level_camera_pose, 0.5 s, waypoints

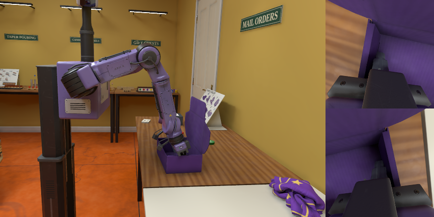R 133 483 1086, 40 91 -10, 11 -16 -98, 0. L 91 486 1306, 31 92 23, 22 17 -96, 0. Base. Camera 1306, 1 19 98, 100 -4 0
R533621521540591490511484402000 L523621577531592523522517404000 B500500500

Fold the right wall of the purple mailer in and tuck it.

R530601524512599496516494401000 L520601574508599506520504402000
